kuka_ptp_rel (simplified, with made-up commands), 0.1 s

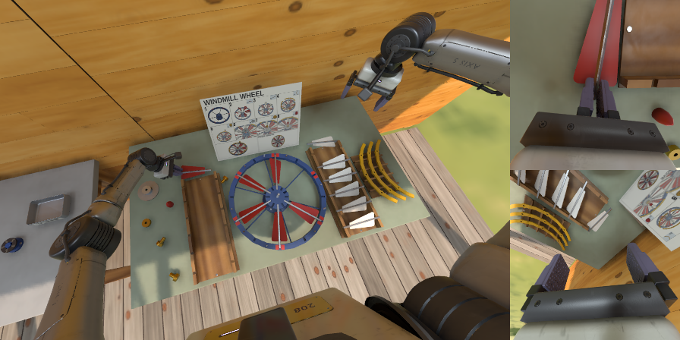R joints 115 63 -122 95 -80 79 -110, 521 -437 375, 0 0 -100, 68 73 0, 94. L joints 51 28 -70 46 92 -65 87, 591 260 27, -7 -40 -91, -99 16 0, 9. Torso joints 484. Base. Head -15 69. Camera 214 -14 801, 35 -9 -93, -26 -97 0

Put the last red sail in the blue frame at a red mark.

R: PTP_REL {A1 -0.02, A2 -0.03, A3 0.01, A4 0.06, A5 0.03, A6 -0.04, A7 0.08}
L: PTP_REL {A1 0.70, A2 0.90, A3 -1.52, A4 0.59, A5 1.40, A6 0.65, A7 1.42}
L: GRIP(0.0)
